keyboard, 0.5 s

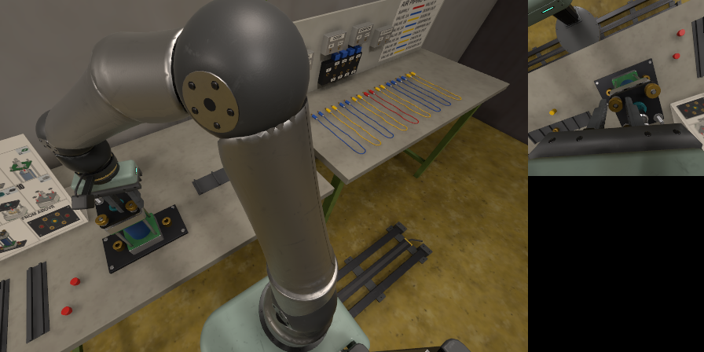R -320 472 291, 0 100 0, -96 0 -28, 32. Base. Camera 679, 0 78 63, 100 0 0

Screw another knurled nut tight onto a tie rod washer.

> q38 x31
